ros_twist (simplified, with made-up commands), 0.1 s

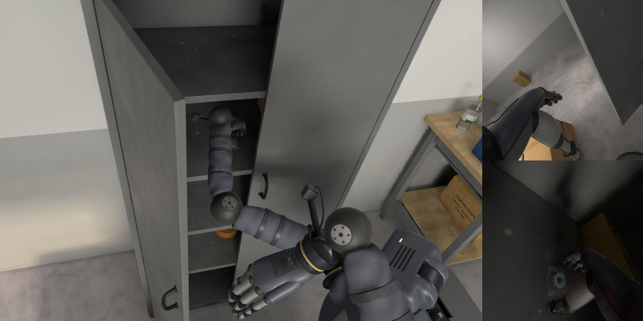R 243 -762 1130, -15 8 -98, -50 -86 0, 81, tips 15 -1 125, 21 95 125, 4 95 125, -12 96 122, -28 97 106. L 370 -50 1427, 0 0 -100, -100 0 0, 96, tips 15 12 123, 21 -106 124, 4 -106 125, -13 -107 122, -28 -104 102. Camera 549 221 2092, -24 -65 -72, -96 25 9

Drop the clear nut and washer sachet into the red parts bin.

right_twist: {linear: {x: 0.001, y: 0.001, z: -0.009}, angular: {x: 0.00, y: 0.00, z: 0.00}}
right_gripper: {position: 0.063}
right_thumb: {thumb_x: 0.000, thumb_y: 0.070, thumb_z: 0.000}
right_index: {index_x: 0.000, index_y: -0.080, index_z: 0.000}
right_middle: {middle_x: 0.000, middle_y: -0.080, middle_z: 0.000}
right_ring: {ring_x: 0.000, ring_y: -0.080, ring_z: 0.000}
right_little: {little_x: 0.000, little_y: -0.080, little_z: 0.020}
left_twist: {linear: {x: 0.000, y: 0.000, z: 0.000}, angular: {x: 0.00, y: 0.00, z: 0.00}}
left_gripper: {position: 0.096}
left_thumb: {thumb_x: 0.000, thumb_y: 0.000, thumb_z: 0.000}
left_index: {index_x: 0.000, index_y: 0.000, index_z: 0.000}
left_middle: {middle_x: 0.000, middle_y: 0.000, middle_z: 0.000}
left_ring: {ring_x: 0.000, ring_y: 0.000, ring_z: 0.000}
left_little: {little_x: 0.000, little_y: 0.000, little_z: 0.000}
